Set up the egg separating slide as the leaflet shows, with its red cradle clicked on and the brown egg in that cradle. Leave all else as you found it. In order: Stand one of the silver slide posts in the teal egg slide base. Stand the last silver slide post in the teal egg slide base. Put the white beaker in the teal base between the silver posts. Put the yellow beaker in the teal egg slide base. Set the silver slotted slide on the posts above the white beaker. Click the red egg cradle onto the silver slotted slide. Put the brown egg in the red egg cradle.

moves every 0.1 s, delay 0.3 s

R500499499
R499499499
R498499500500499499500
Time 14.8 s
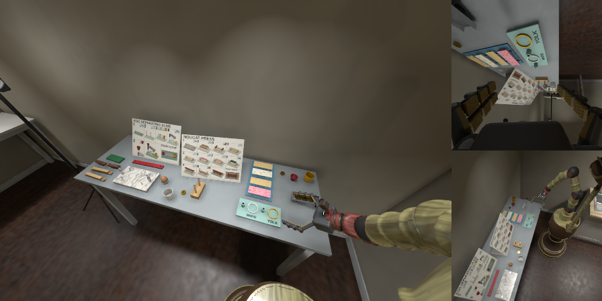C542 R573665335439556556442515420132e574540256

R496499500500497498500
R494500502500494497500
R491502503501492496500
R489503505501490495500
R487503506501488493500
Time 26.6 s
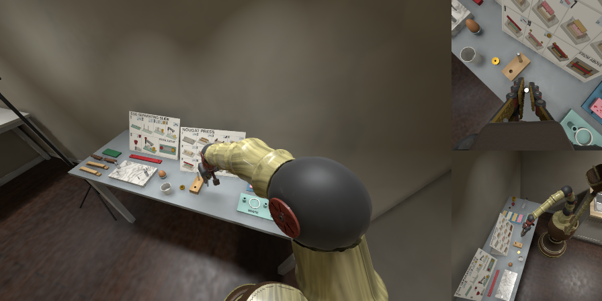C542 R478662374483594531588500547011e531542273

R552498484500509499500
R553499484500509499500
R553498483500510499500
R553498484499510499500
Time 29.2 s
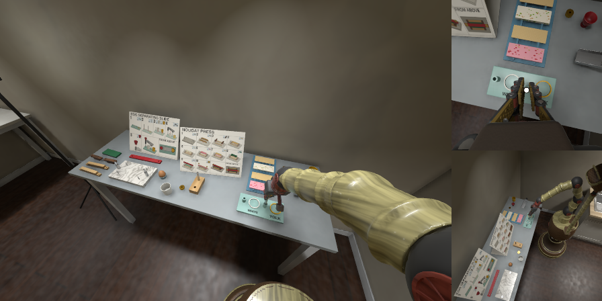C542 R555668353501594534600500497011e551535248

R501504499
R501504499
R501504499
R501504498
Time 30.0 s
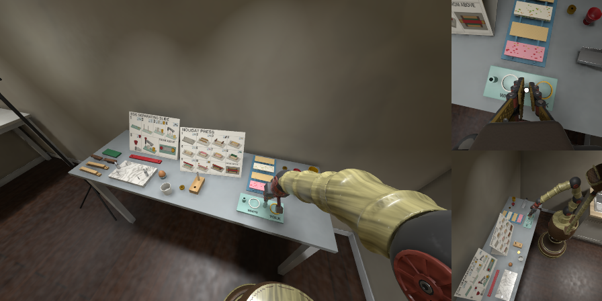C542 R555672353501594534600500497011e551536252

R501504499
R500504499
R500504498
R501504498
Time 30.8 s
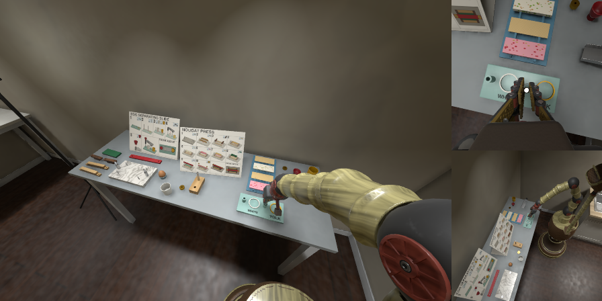C542 R555677353501594535600500497011e552538255

hold
R501498499
hold
hold
hold
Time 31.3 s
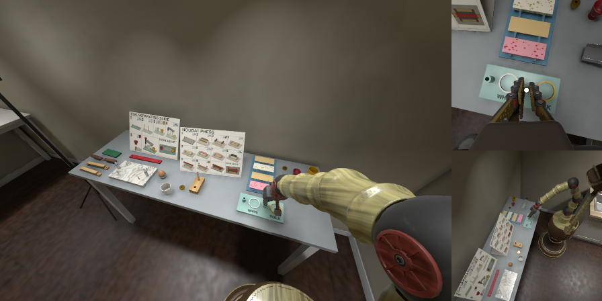C542 R555678353501594535600500497011e552538257

R501499499500500500517
hold
hold
hold
hold
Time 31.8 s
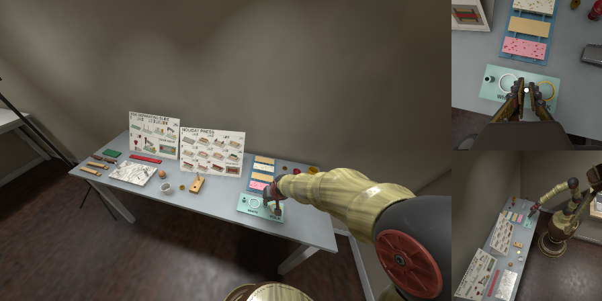C542 R555678353501594534600500497011e552538257

hold
R500498498
hold
hold
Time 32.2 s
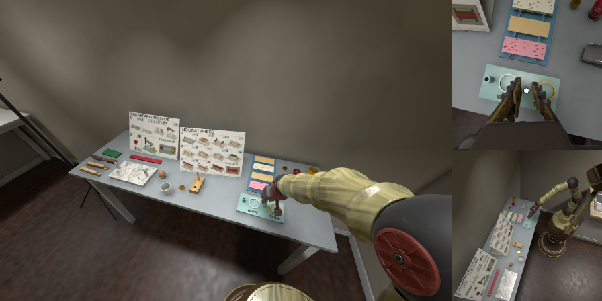C542 R555678353501594534600500497028e552538257

hold
R501496499
R501492499
R501485499
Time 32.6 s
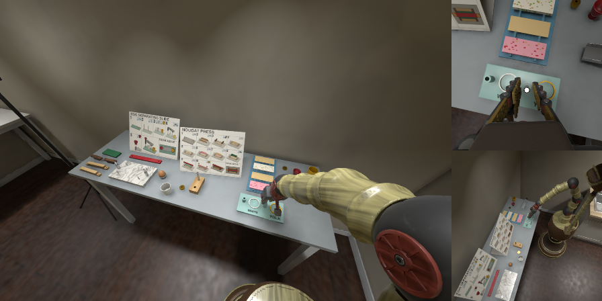C542 R555678353501594534600500497028e552538256

R501478499
R500471499
R498468500
R491470503500498500500
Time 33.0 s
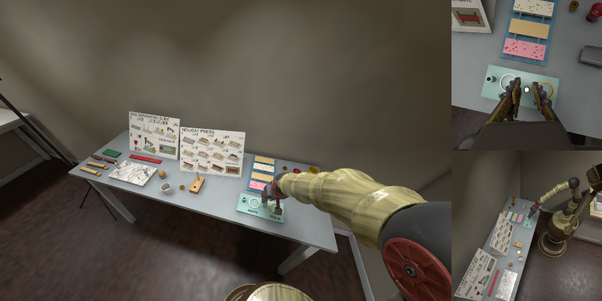C542 R555674353501594534600500497028e552537254

R483474507500495500503
R471480513500493500500
R461486517500491500505
R454492519500490500500
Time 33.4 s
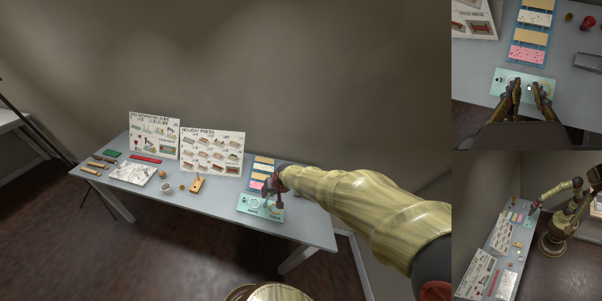C542 R553663354501594535600500498028e551535247

R452496520501489501500
R451498520501489501500
R451499520500489501504
R450499520500490501500
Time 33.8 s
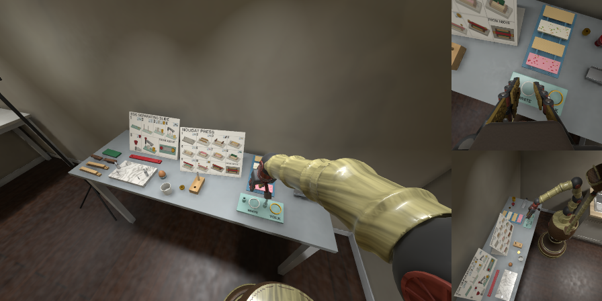C542 R537658361498594534599499510033e549535250

R450499521501491501500
R451499521501491501500
R451499521501491501503
R450499521501492502500
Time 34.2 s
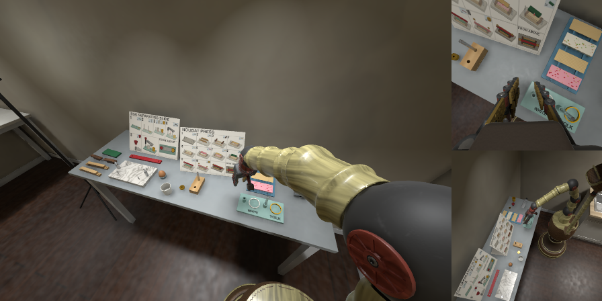C542 R516658370493594533597499524037e545537259

R450499521501493502500
R449499521500493501500
R449500522500492501500
R448502522501493501500
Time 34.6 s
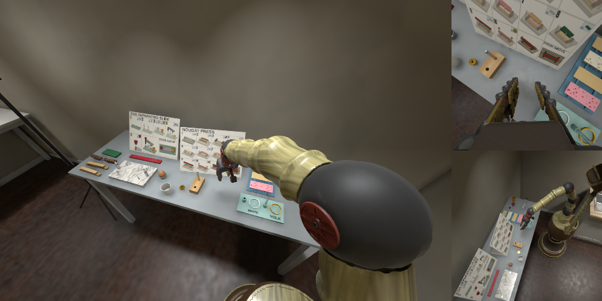C542 R496658379488594533594499535040e538540269

R449504521501493501500
R453505519501494501500
R460506517501495501500
R472505512501497501500
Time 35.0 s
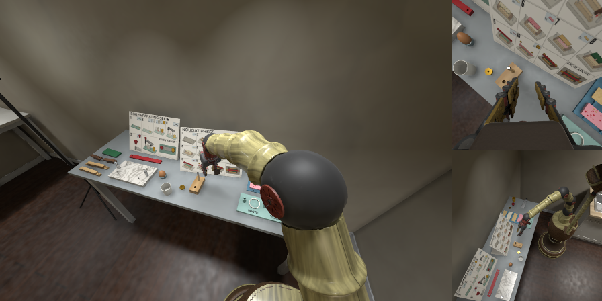C542 R475659387485594531590499544040e529546280

R483504507501498501500
R494501502
hold
hold
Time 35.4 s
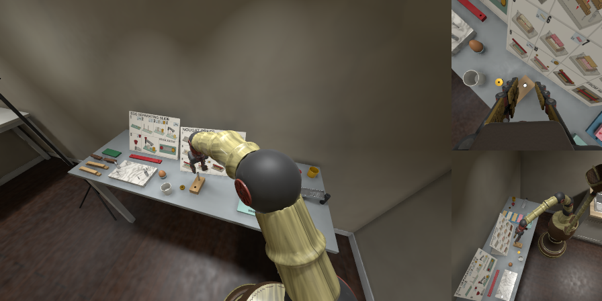C542 R461662394484594530587499549040e521553288

hold
R500499499
hold
hold
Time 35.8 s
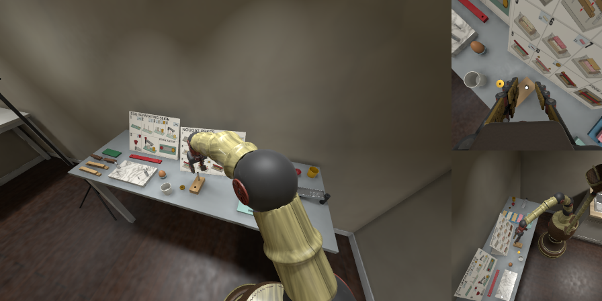C542 R460663394483594531587500550040e519554289

R501498499
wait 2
R500504499500500500497
R500511499
R501522498500500500491
R501528498500500501488
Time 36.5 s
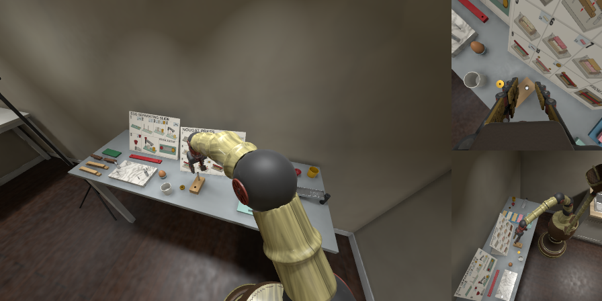C542 R459663394483594531587500550040e519554290

R502529498
R501524499
R501516499
R501509498
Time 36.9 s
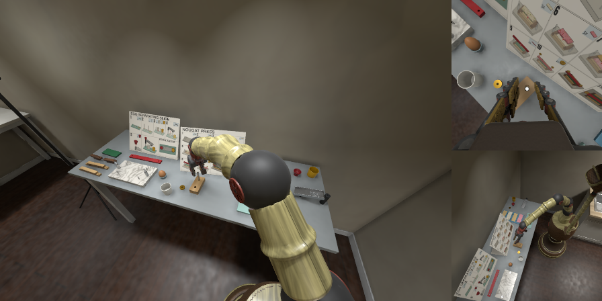C542 R459669394483594530587500550038e518557292

hold
hold
hold
R501498499500500500472
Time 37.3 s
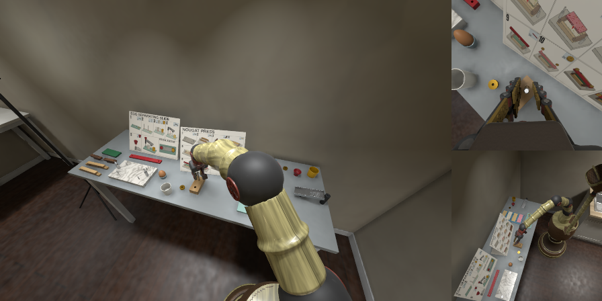C542 R459679394482594530587500550028e517560294

hold
hold
hold
hold
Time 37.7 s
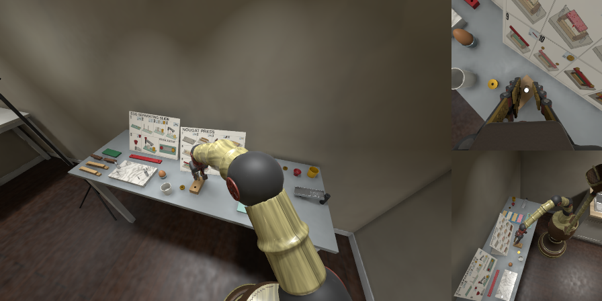C542 R459680394482594530587500550028e517560295

hold
hold
hold
hold
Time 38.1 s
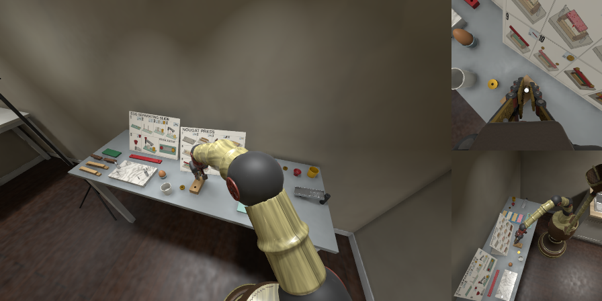C542 R459680394482594530587500550012e517560295

hold
hold
hold
hold
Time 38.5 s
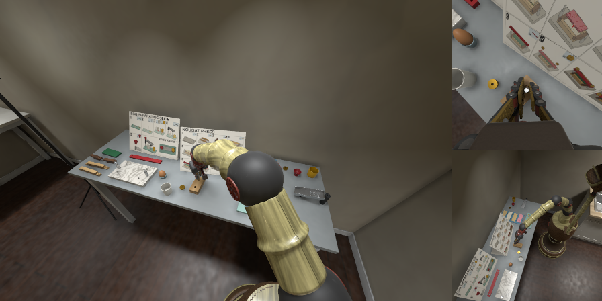C542 R460680394482594530587500550011e517560295

hold
R501497499
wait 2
R501489499
R501479499
R501466499
R501461498
R501464498
R500472499
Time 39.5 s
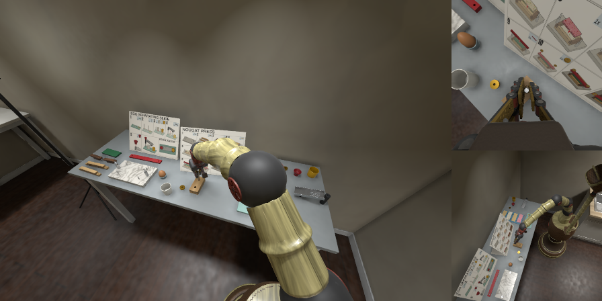C542 R460675394482593531587500550011e518558293

R500485499
hold
R501499499
hold
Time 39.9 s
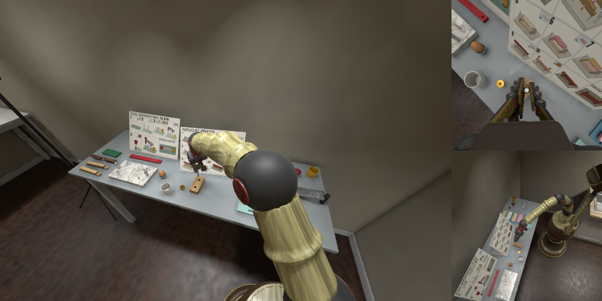C542 R459662395482593531587500550011e519554290

hold
hold
R502497498
R505498496
R511498493500501500500
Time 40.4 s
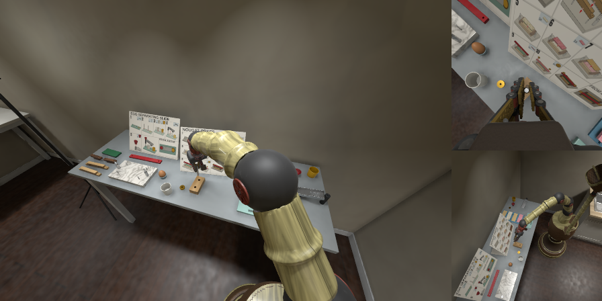C542 R459662394482594530587500550011e520554289

R521498488500502500500
R531496484500504500500
R542497479500505500500
R548498476500505500500
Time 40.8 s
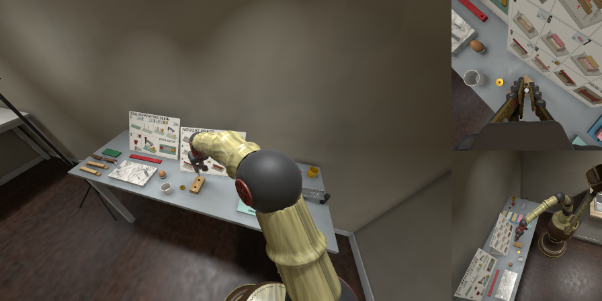C542 R462662393482594531587500549011e521553288

R551499474500506499500
R551499474500506499500
R551499474499507499500
R551500474499507499500
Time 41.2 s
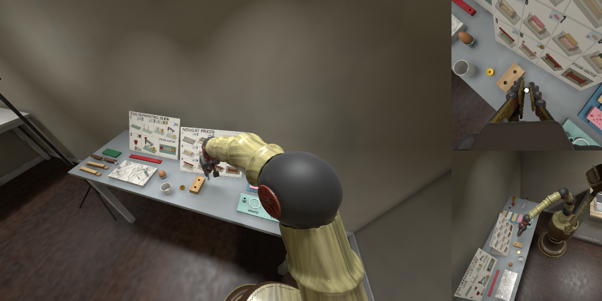C542 R479662385484593532590501543011e528547281

R550500474499508499500
R549501474500508499500
R549500475500508499500
R548501476500508499500
